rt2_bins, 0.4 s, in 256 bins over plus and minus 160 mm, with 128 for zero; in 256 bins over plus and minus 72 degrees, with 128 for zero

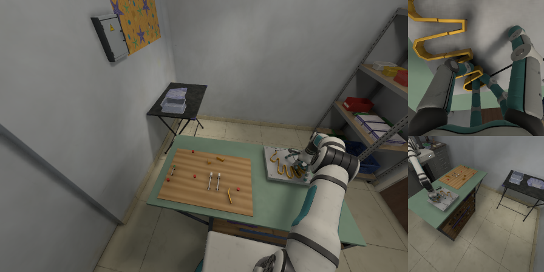R 695 -301 885, -4 1 -100, 43 -90 -2, 19, tips 0 -21 146, 89 -29 145, 9 13 146, -9 13 146, -89 -29 145. Base. Head 11 44. Camera 24 201 1714, 70 14 -70, 20 -98 0

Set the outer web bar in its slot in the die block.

0 126 130 151 128 128 129 217 128 126 128 131 127 127 129 129 128 127 129 128 126 127 127 128 128 128 128 128
